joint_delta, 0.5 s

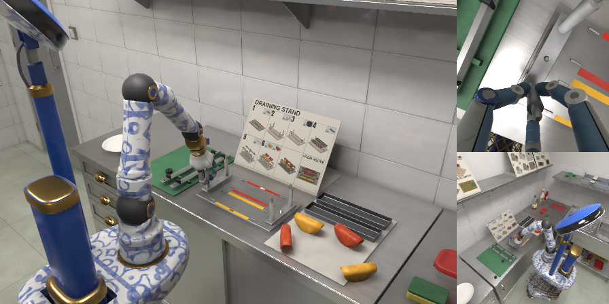R joints -21 11 -6 129 4 22 103, 458 113 969, 30 9 -95, 0 -100 -9, 10, tips 0 -12 146, 10 6 146, -12 7 146. Torso joints 550. Base. Camera -476 -897 1816, 64 61 -47, 67 -74 -4

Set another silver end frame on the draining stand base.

R503514503508506475494521t500529480i466481468m534478470
